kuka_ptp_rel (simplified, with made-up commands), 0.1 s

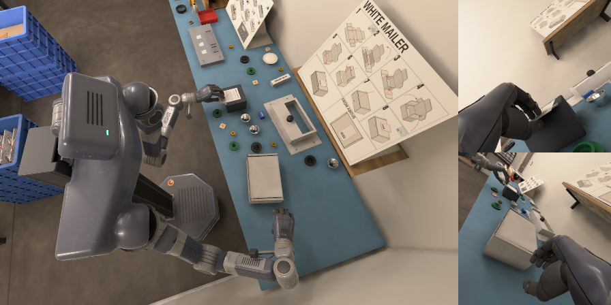R joints 37 44 -20 76 73 -104 -66, 518 -226 917, 9 30 -95, 27 91 31, 31, tips 15 24 125, 21 70 125, 4 70 125, -12 71 121, -28 73 109. L joints 42 -15 25 106 98 -59 -89, 375 428 876, 82 11 -57, -57 -6 -82, 7, tips 15 -38 125, 21 -59 125, 4 -60 126, -13 -56 122, -27 -60 109. Torso joints 533. Base. Camera 341 -281 1824, 3 38 -93, 99 -14 -2

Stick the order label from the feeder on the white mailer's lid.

R: GRIP(31.5)
L: GRIP(1.1)
L: SET_thumb({thumb_x 0.0, thumb_y -1.8, thumb_z -0.8})
L: SET_index({index_x 0.0, index_y 1.7, index_z -0.4})
L: SET_middle({middle_x 0.0, middle_y 1.9, middle_z -0.1})
L: SET_little({little_x 0.0, little_y 1.8, little_z 0.0})
